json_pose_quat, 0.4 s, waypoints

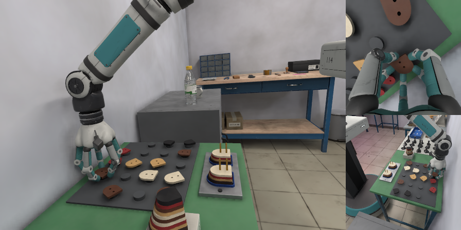R 753 35 17, 0 0 -100, 96 -29 0, 44, tips 0 -30 146, 29 -9 146, 18 24 146, -18 24 146, -28 -9 146. Base. Camera 417 496 303, 23 -94 -26, -97 -21 -9
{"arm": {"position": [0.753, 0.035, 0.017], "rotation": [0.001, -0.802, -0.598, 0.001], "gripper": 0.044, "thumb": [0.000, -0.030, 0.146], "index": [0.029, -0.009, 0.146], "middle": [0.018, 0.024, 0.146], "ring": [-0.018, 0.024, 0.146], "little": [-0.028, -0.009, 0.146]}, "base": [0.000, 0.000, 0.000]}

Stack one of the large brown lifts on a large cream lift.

{"arm": {"position": [0.752, 0.034, 0.038], "gripper": 0.029, "thumb": [0.000, -0.022, 0.143], "index": [0.016, -0.005, 0.141], "middle": [0.011, 0.015, 0.141], "ring": [-0.011, 0.014, 0.141], "little": [-0.016, -0.005, 0.141]}}
